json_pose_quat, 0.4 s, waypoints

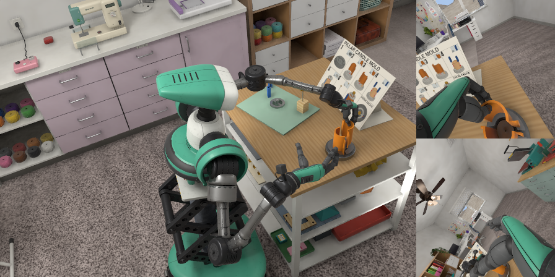R 351 -362 455, 53 85 8, 85 -53 -4, 96, tips 15 -12 123, 21 106 124, 4 106 125, -13 107 122, -28 104 102. L 708 3 150, 6 -21 -98, -96 -29 1, 0, tips 15 -39 124, 24 -52 125, 6 -52 124, -10 -42 56, -22 -42 51. Base. Camera -90 -1180 1369, 9 74 -67, 96 -24 -14
{"right": {"position": [0.351, -0.362, 0.455], "rotation": [0.371, -0.599, -0.316, -0.635], "gripper": 0.096, "thumb": [0.015, -0.012, 0.123], "index": [0.021, 0.106, 0.124], "middle": [0.004, 0.106, 0.125], "ring": [-0.013, 0.107, 0.122], "little": [-0.028, 0.104, 0.102]}, "left": {"position": [0.708, 0.003, 0.150], "rotation": [0.066, 0.800, -0.591, 0.085], "gripper": 0.000, "thumb": [0.015, -0.039, 0.124], "index": [0.024, -0.052, 0.125], "middle": [0.006, -0.052, 0.124], "ring": [-0.010, -0.042, 0.056], "little": [-0.022, -0.042, 0.051]}, "base": [0.000, 0.000, 0.000]}

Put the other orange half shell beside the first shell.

{"right": {"position": [0.351, -0.363, 0.455]}, "left": {"position": [0.700, 0.004, 0.133], "rotation": [0.065, 0.814, -0.571, 0.082], "thumb": [0.017, -0.058, 0.116], "index": [0.021, -0.042, 0.121], "middle": [0.005, -0.043, 0.120], "little": [-0.021, -0.042, 0.051]}}
